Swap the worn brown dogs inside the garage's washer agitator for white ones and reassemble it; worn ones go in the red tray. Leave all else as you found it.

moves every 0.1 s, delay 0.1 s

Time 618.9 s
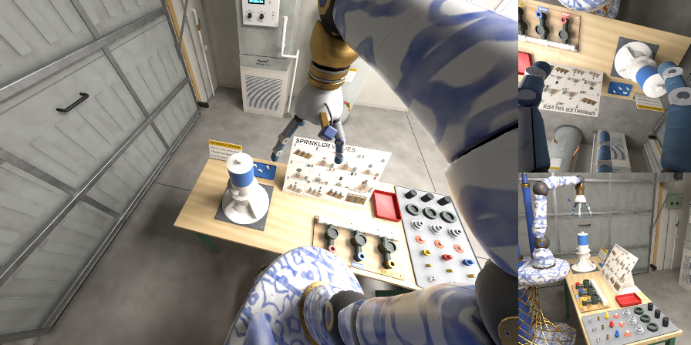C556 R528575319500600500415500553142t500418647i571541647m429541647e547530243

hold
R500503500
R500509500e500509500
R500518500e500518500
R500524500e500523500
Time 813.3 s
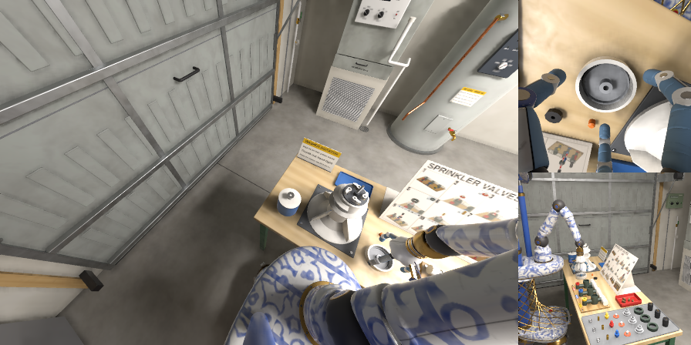C556 R619678275500600500425500566110t500437647i555531646m446531647e591543253

R499513501
R499519501
R499519501
R499514500
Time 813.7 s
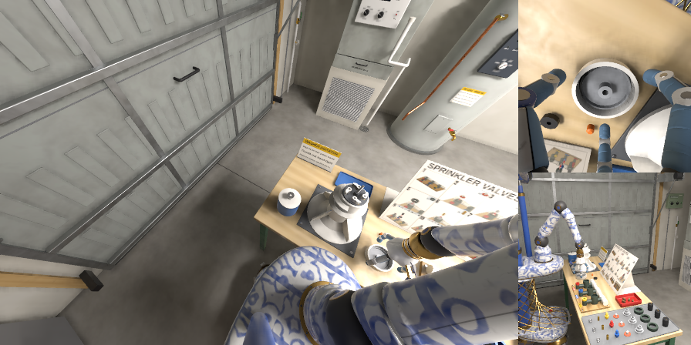C556 R619683275500600500425500566110t500437647i555531646m446531647e594545256

hold
hold
hold
Rt500507500i494497501m504497500
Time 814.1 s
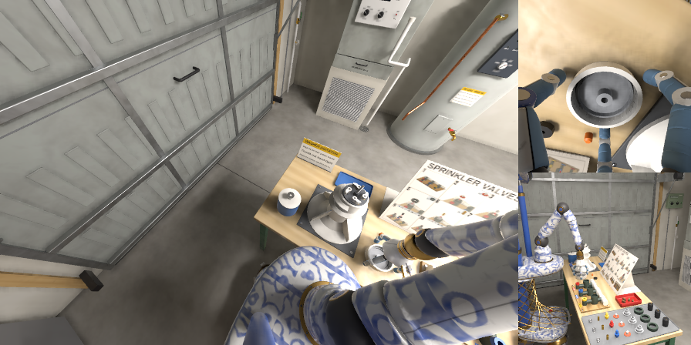C556 R619686275500600500425500566110t500437647i555531646m446531647e596548258

Rt500513500i490494501m509495500
Ri489494500m509494500
Ri490494500m510494500
Rt500493500i500500499m500500499
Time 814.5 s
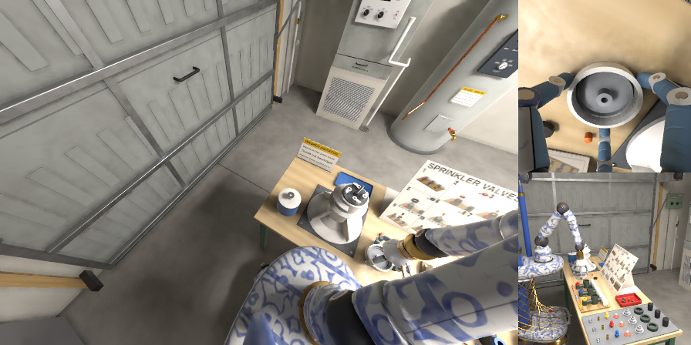C556 R619686275500600500425500566092t500447647i547527647m452528647e596548258

Rt500496500i496498500m505498500
Rt500500499i494497500m507497500
Rt500503500i493497500m507496500
Rt500506499i490495499m509495499
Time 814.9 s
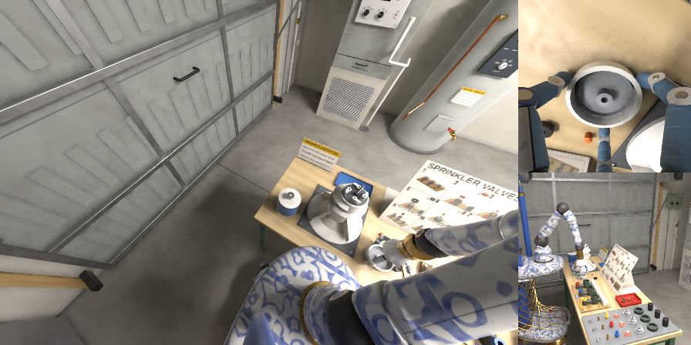C556 R619686275500600500425500566091t500444647i546525647m453526647e596548258

Rt500504500
hold
Rm509497500
R500497500i491497500
R500487500t500504500
R500475500
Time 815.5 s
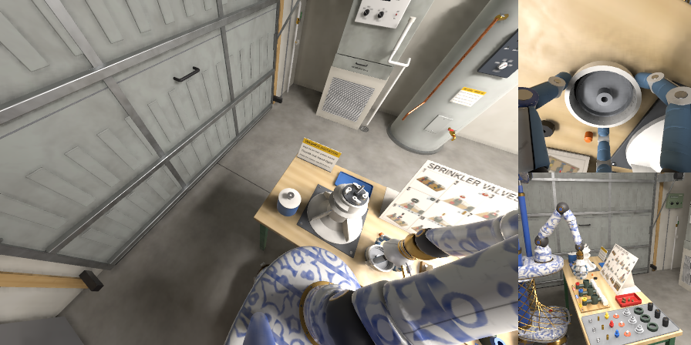C556 R619684275500600500425500566091t500445647i546525647m453525647e595546256

R498462502
R496452505
R493448510
R492447513
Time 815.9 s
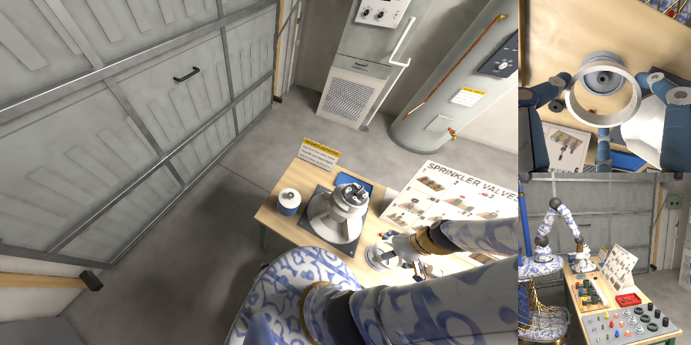C556 R617666278501600500425501566091t500445647i546525647m453525647e580537249

R492447513
R493446513
R493446513
R492446514
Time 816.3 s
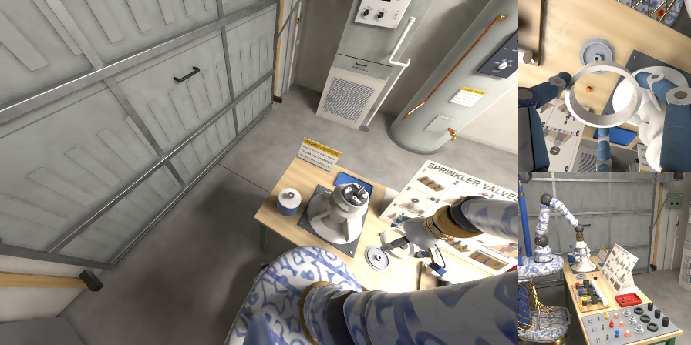C556 R614644283501600500425500566091t500445647i546525647m453525647e564531243

R490448515m510498499
R488449517
R485451521
R482454525
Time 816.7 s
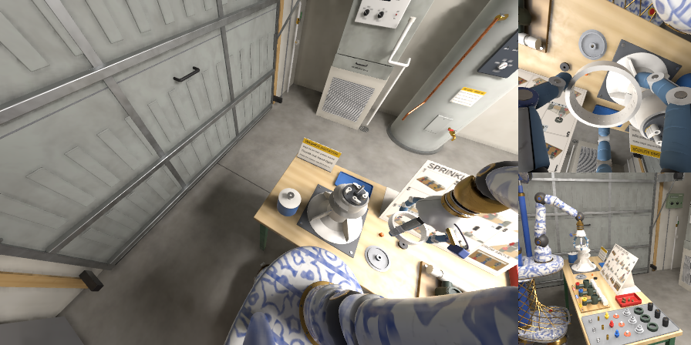C556 R608623290501600500425500566091t500445647i546525647m454526646e552530239

R478460530
R474468534
R469479539
R466492541
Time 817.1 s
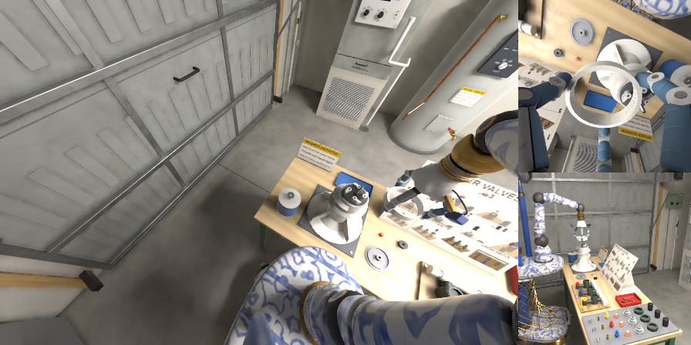C556 R599610301501600500425500566091t500445647i546525647m454526646e550530239

R467506540
R471516535
R480520524
R488521513
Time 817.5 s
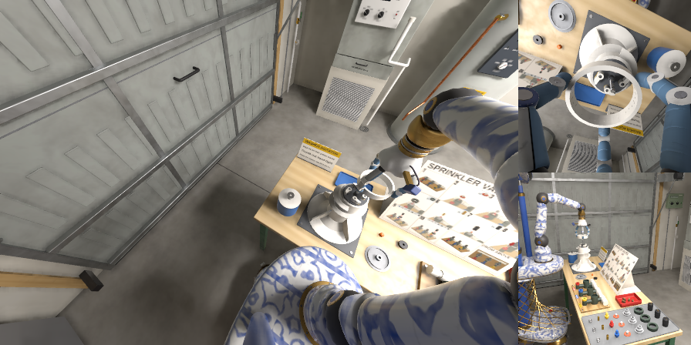C556 R587613316500600499425501566091t500445647i546525647m454526646e554530244

R495523505
R499525502
R500524500
R500519499
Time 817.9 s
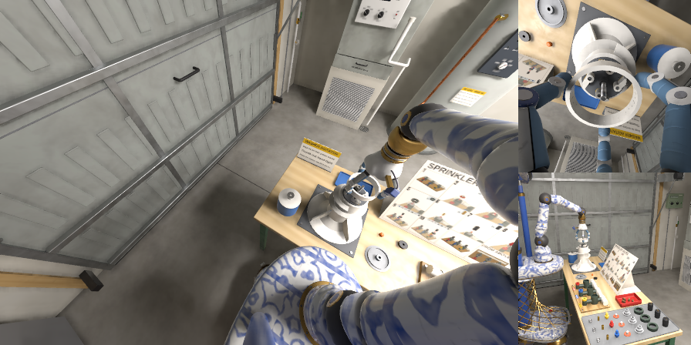C556 R584624318500600500425500566091t500445647i546525647m454526646e559531248

R500510499
hold
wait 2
R501500501
hold
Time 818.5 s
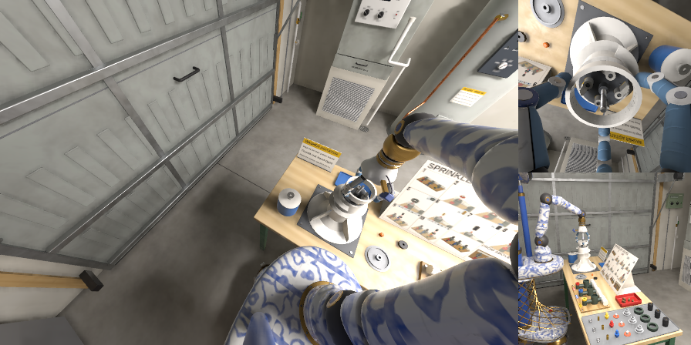C556 R585626318500600500425500566091t500445647i546525647m454526646e560531249

R501502501
R500504500
R500505500
R500505500i490498499m509497500
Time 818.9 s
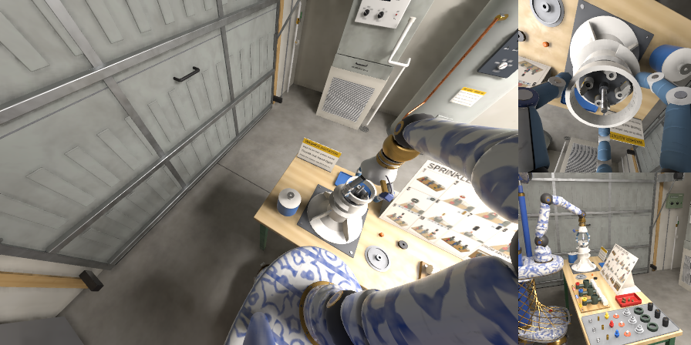C556 R585628319500600500425500566091t500445647i546525647m454526646e560531249

R500505500
R500506500
R500506499
R500505499
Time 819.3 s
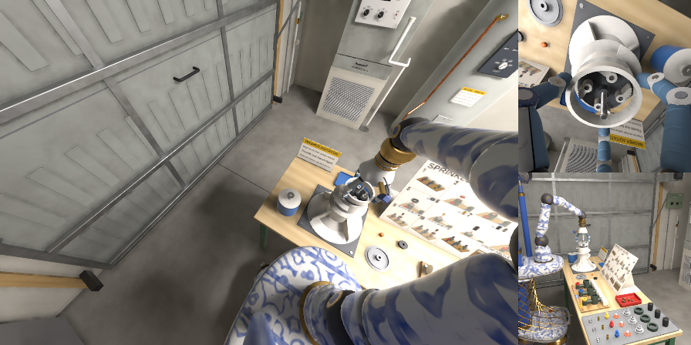C556 R585630319500600500425500566091t500445647i546526647m454526647e561532250

R500505500
R500505501
R500505500
R500505500
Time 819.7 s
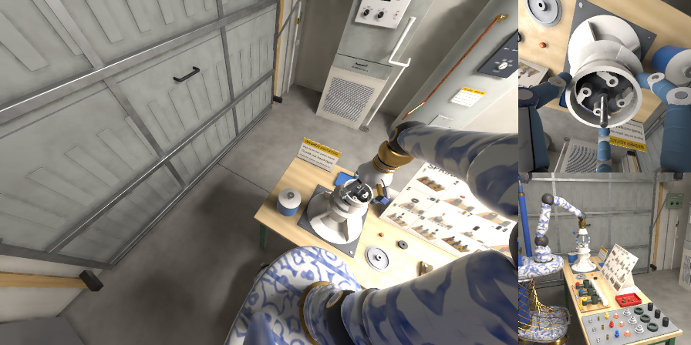C556 R585632319500600500425500566091t500445647i546526647m454526647e562532251

R500504500
hold
hold
Rt500503500i491497500m509497500
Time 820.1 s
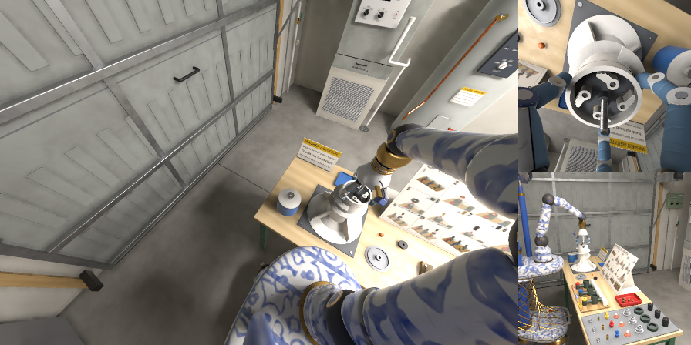C556 R585634319500600500425500566091t500445647i546526647m454526647e562532251

Rt500501500i496499500m504499500
Rt500499500i501500500m499500500
Ri501501500m499501500
Rt500498500i501501500m498501500
Rt500498500i502501500m498501500
Rt500496500i503502500m497502500
Rt500494500i506504500m494504500
Rt500496500
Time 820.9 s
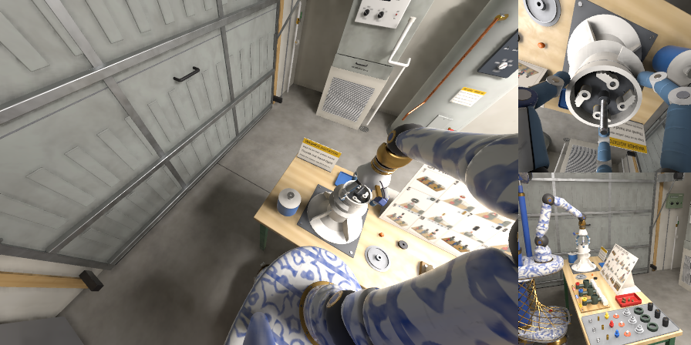C556 R585634319500600500425500566100t500440647i550528647m450528647e562532251

Rm497503500
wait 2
Ri500501500
R500491500
R500480500
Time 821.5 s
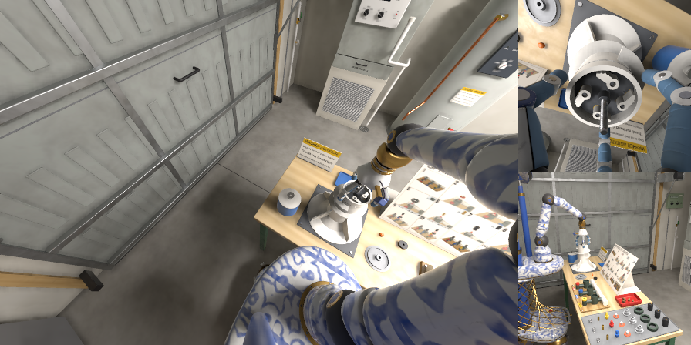C556 R585634319500600500425500566107t500439647i554530647m447531647e562532251

R500470499
R501466499t500501500i499500500
R505469495t500507500i495497500m505497500
R512474490t500512500i490494500m510494500
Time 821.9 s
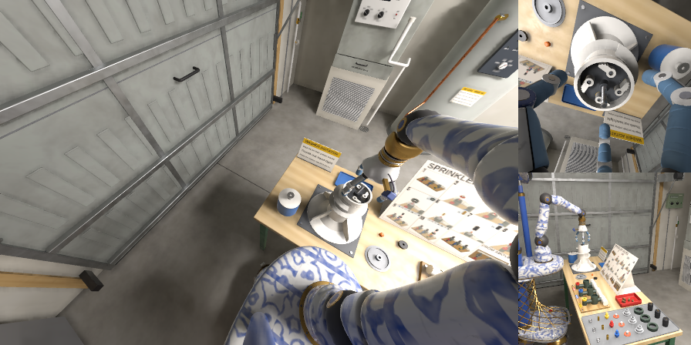C556 R585621318500600500425500566106t500439647i553531647m447531647e557531247

R524479480i490494500
R534485470t500507500i490494500m510494500
R539498463t500504500i490494500m510494500
R537514461t500503500i490494500m510494500
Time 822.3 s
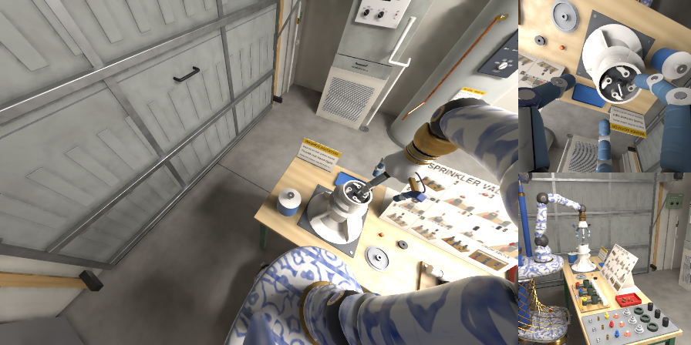C556 R596614309500600501425499566082t500451647i542524647m458525647e554530242

R531529465t500506500i490494500m510494500
R526540468t500510500i490494500m511494500
R520547472t500512500i489494500m511494500
R516551475t500512500i490494500m511494500
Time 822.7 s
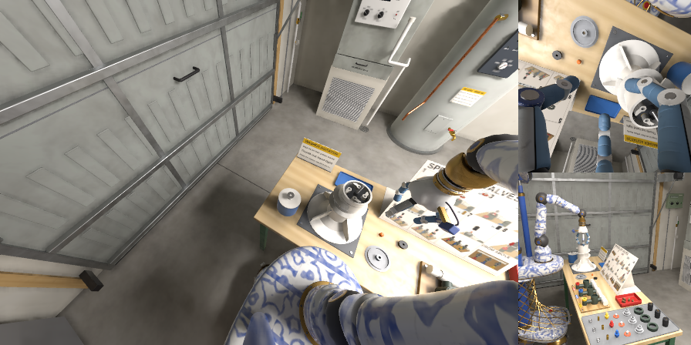C556 R607624296499600501425499566062t500456647i532519647m468519647e556530242

R513553477t500512500i495497500m505497500
R511553479
R510553479t500504499i494497498m506496498
R510553479t500503500i498499500m502499500e537511508
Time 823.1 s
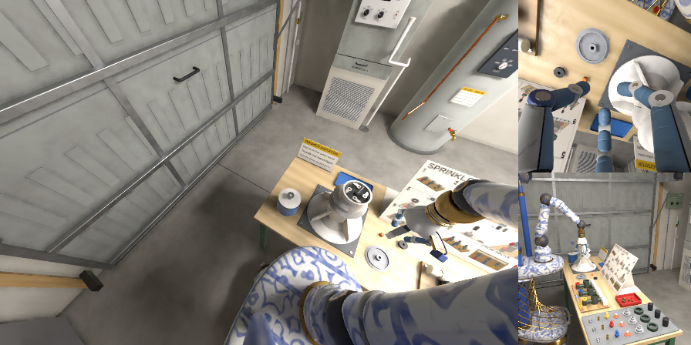C556 R614648286499600500425499566039t500472647i524514647m477514647e570533246

R510553478t500502499i497498499m503498499
R511553479t500500501i501500500m499501500
R508548485t500501500i499500500m501500500
R505541491t500504499i495497499m504497499
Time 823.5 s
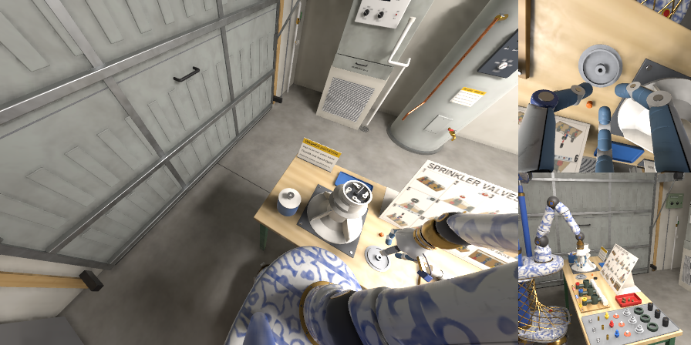C556 R618671277499600500425500566034t500473647i521512646m479512646e588540250

R502525496t500501500i501501501m499500501
R500510499t500501500
R500501500i503502501m497502501
hold
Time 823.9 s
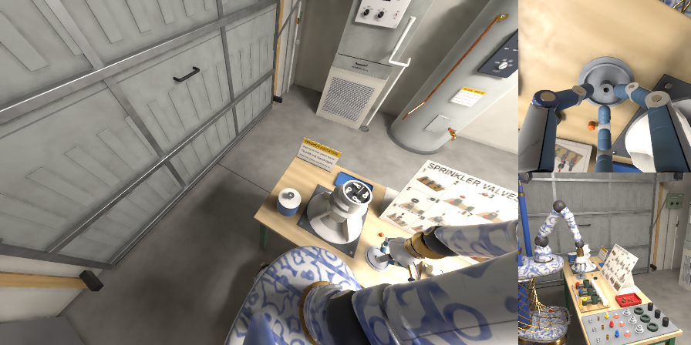C556 R619680275500600500425500566032t500475646i521512647m479512647e592544253

hold
hold
R499507501
R498515501
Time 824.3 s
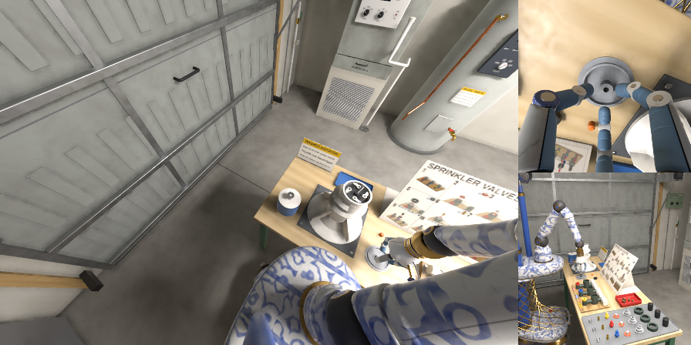C556 R619680275500600500425500566034t500475646i521513647m478512647e593544254

R498517501
R499514500
R500508500
R500503500
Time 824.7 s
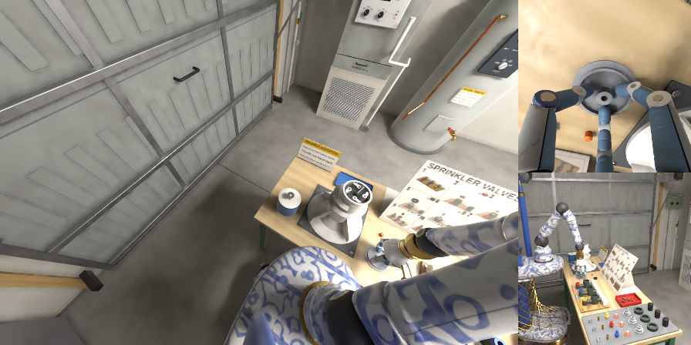C556 R619686276500600500425500566034t500475646i521513647m478512647e597548257

hold
Rt500502500i497498500m503498500
Rt500508500i493495500m508495500
Rt500512500i489494500m511494500
Rt500512500i490494500m510494500
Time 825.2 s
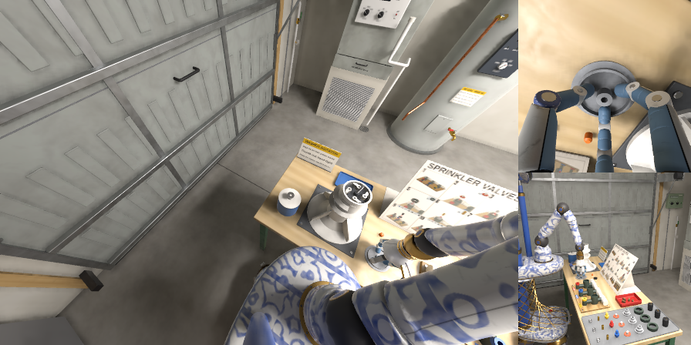C556 R619686276500600500425500566025t500479647i518510647m482510647e597548257

Rt500503499i495497498m505497498
Rt500503497i494496496m506496496
Rm506496495
Ri495497497
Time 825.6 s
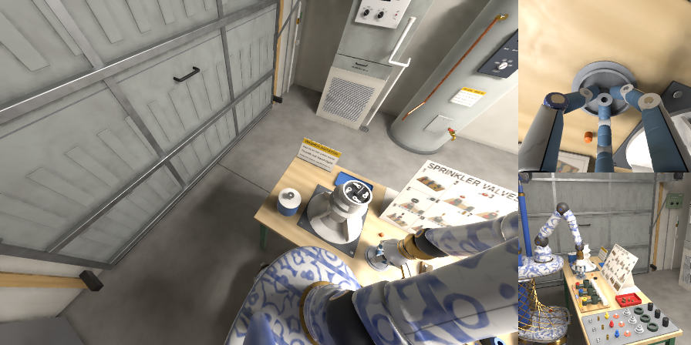C556 R619686276500600500425500566017t500483647i514508647m486508647e597548257

Ri495498497m505498497
hold
hold
R500488500
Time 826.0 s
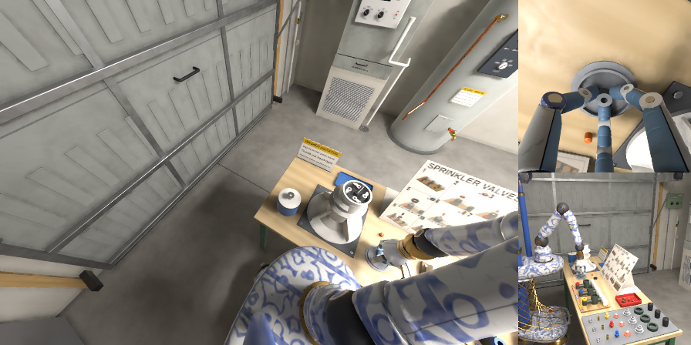C556 R619686276500600500425500566017t500483646i514508646m486508646e597548257

R500475500
R498461502
R497451505
R494445510
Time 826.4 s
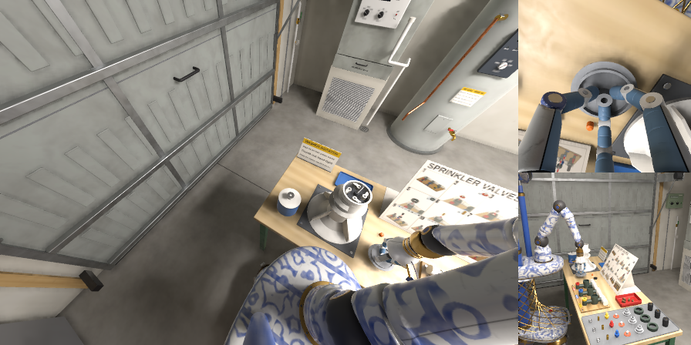C556 R618675276501600500425501566017t500483646i514508646m486508646e586539250

R492444513
R492444514
R493444512
R493443513
